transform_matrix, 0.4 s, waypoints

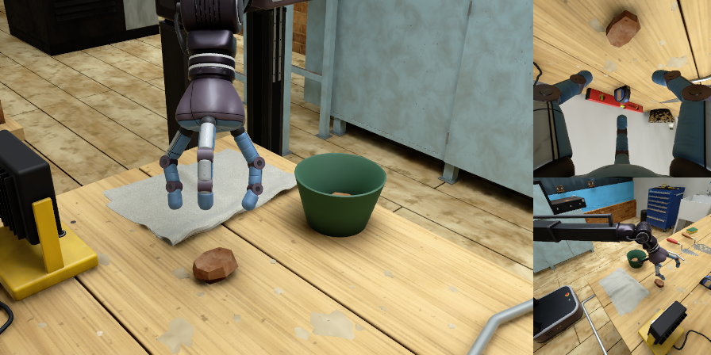R 812 -821 982, 40 -36 -84, 89 36 27, 91, tips 0 -54 147, 47 27 147, -47 27 147. Camera 1331 -1199 1369, -64 59 -49, 67 74 1
matrix: -0.204 0.891 0.405 0.812 0.859 0.361 -0.363 -0.821 -0.469 0.274 -0.840 0.982; gripper: 0.091; thumb: 0.000 -0.054 0.147; index: 0.047 0.027 0.147; middle: -0.047 0.027 0.147

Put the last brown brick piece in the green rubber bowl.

matrix: -0.204 0.891 0.406 0.812 0.859 0.362 -0.362 -0.821 -0.470 0.275 -0.839 0.880; gripper: 0.092
